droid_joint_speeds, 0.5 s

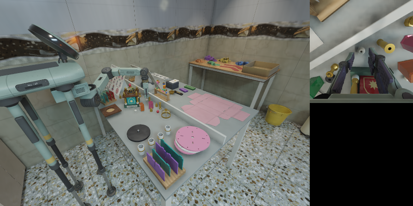R joints -49 106 87 99 74 91 -19, 733 -21 62, 0 0 -100, -54 -84 0, 37. Torso joints 576. Base. Camera 72 -1000 663, 53 68 -51, 77 -63 -4

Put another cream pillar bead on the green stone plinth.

[0.00, -0.01, 0.01, 0.01, 0.01, -0.01, 0.00, 0.69, 0.000, 0.000, 0.000, 0.000]
